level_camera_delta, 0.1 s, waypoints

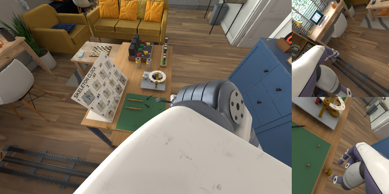R 174 674 397, 0 100 0, 26 -1 97, 17, tips 15 24 124, 15 69 126, 6 43 74, -10 40 66, -22 40 59. L -477 244 113, 0 100 0, 78 0 -62, 96, tips 15 12 123, 21 -106 124, 4 -106 125, -13 -107 122, -28 -104 102. Base. Head -52 55. Camera 737, 0 82 57, 100 0 0

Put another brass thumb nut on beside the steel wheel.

R500509500500496500499t500500501i500500500m500500500r500499500l501499500 L500500500 B500500500 E501500
